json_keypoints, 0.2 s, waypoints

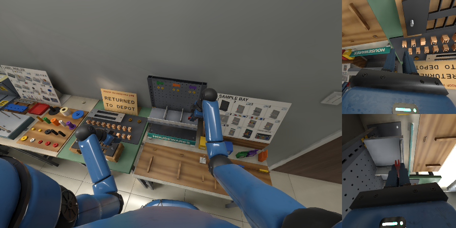R 601 -87 273, 10 24 -97, -100 3 -9, 9. L 451 359 216, 35 -23 -91, 53 85 -1, 24. Base. Camera 106 6 925, 62 5 -78, 8 -100 0
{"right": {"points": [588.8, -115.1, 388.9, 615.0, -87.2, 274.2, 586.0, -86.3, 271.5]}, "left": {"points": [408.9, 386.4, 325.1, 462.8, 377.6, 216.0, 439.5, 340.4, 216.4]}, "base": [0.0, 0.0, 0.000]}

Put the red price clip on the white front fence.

{"right": {"points": [598.5, -66.0, 401.5, 622.4, -36.3, 287.3, 602.5, -35.6, 285.0]}, "base": [0.0, 0.1, 0.000]}
